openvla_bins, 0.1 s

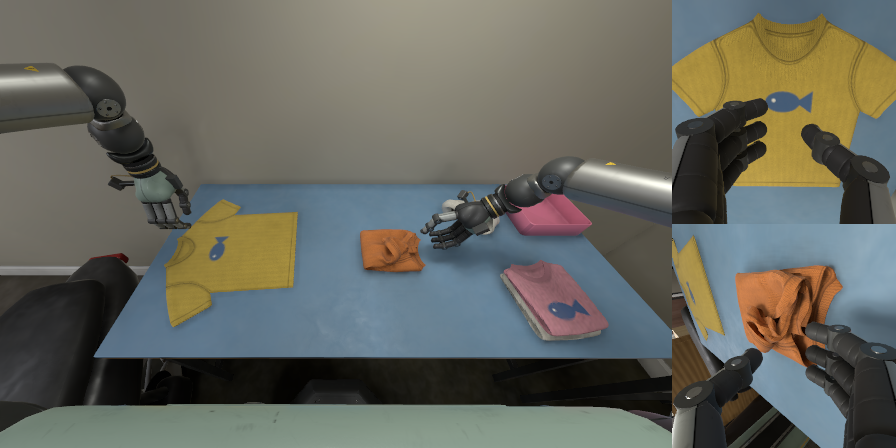R 278 31 648, -70 46 54, 71 46 53, 40, tips 0 -30 145, 23 28 146, 0 28 147, -23 28 146. L -411 -19 597, 0 66 75, 0 -75 66, 32, tips 0 26 145, 23 -24 147, 0 -24 147, -23 -24 146. Base. Head 0 49. Camera 602, 0 -66 -75

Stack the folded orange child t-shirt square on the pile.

128 128 128 128 128 128 81 128 128 128 128 128 128 128 128 128 128 128 128 128 128 128 128 128 128 64 128 128 128 128 128 128 128 128 128 128 128 128 128 128 128 128 128
